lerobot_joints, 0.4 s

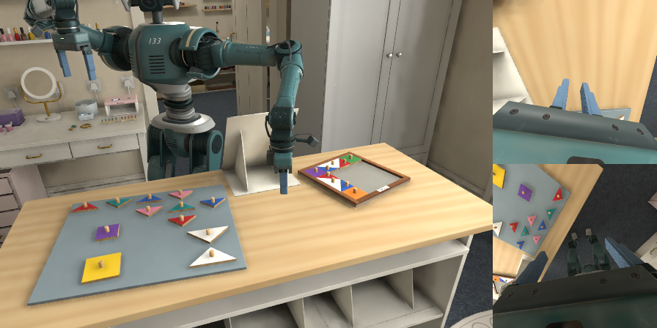R joints 119 10 -91 83 -62 97 -105, 416 18 405, 0 0 -100, 0 -100 0, 110. L joints 76 98 -99 83 -87 68 99, 283 645 103, -1 3 -100, 90 43 0, 23. Torso joints 483. Base. Camera 1074 1006 613, -76 -47 -45, -51 86 -4
{"right_j1.pos": 118.8, "right_j2.pos": 10.1, "right_j3.pos": -91.2, "right_j4.pos": 83.3, "right_j5.pos": -62.2, "right_j6.pos": 97.0, "right_j7.pos": -105.3, "right_grip.pos": 100, "left_j1.pos": 76.4, "left_j2.pos": 98.5, "left_j3.pos": -99.0, "left_j4.pos": 82.8, "left_j5.pos": -87.0, "left_j6.pos": 68.0, "left_j7.pos": 99.2, "left_grip.pos": 21, "t1.pos": 483.5, "forward.pos": 0.0, "left.pos": 0.0, "turn_left.pos": 0.0}

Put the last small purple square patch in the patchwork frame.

{"right_j1.pos": 118.8, "right_j2.pos": 10.1, "right_j3.pos": -91.2, "right_j4.pos": 83.3, "right_j5.pos": -62.2, "right_j6.pos": 97.0, "right_j7.pos": -105.4, "right_grip.pos": 100, "left_j1.pos": 76.9, "left_j2.pos": 88.6, "left_j3.pos": -93.5, "left_j4.pos": 89.3, "left_j5.pos": -95.3, "left_j6.pos": 75.6, "left_j7.pos": 112.1, "left_grip.pos": 21, "t1.pos": 483.5, "forward.pos": -0.2, "left.pos": -0.1, "turn_left.pos": 0.0}
